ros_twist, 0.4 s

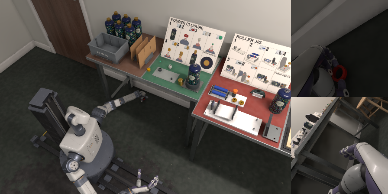R 614 -157 593, 8 99 13, 100 -7 -5, 96, tips 15 -12 123, 21 106 124, 4 106 125, -13 107 122, -28 104 102. L 221 834 10, 0 0 -100, -5 -100 0, 19, tips 17 -23 106, 17 -70 108, 6 -45 64, -10 -41 58, -21 -41 52. Base. Camera 841 -631 2012, -24 58 -78, 95 30 -6

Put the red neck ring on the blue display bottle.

right_twist: {linear: {x: 0.000, y: 0.000, z: 0.000}, angular: {x: 0.00, y: 0.00, z: 0.00}}
right_gripper: {position: 0.096}
right_thumb: {thumb_x: 0.000, thumb_y: 0.000, thumb_z: 0.000}
right_index: {index_x: 0.000, index_y: 0.000, index_z: 0.000}
right_middle: {middle_x: 0.000, middle_y: 0.000, middle_z: 0.000}
right_ring: {ring_x: 0.000, ring_y: 0.000, ring_z: 0.000}
right_little: {little_x: 0.000, little_y: 0.000, little_z: 0.000}
left_twist: {linear: {x: 0.026, y: -0.036, z: 0.079}, angular: {x: 0.00, y: -0.01, z: -0.02}}
left_gripper: {position: 0.004}
left_thumb: {thumb_x: 0.000, thumb_y: 0.000, thumb_z: 0.000}
left_index: {index_x: 0.000, index_y: 0.000, index_z: 0.000}
left_middle: {middle_x: 0.000, middle_y: 0.000, middle_z: 0.000}
left_ring: {ring_x: 0.000, ring_y: 0.000, ring_z: 0.000}
left_little: {little_x: 0.000, little_y: 0.000, little_z: 0.000}
cmd_vel: {linear: {x: 0.000, y: 0.000}, angular: {z: 0.000}}
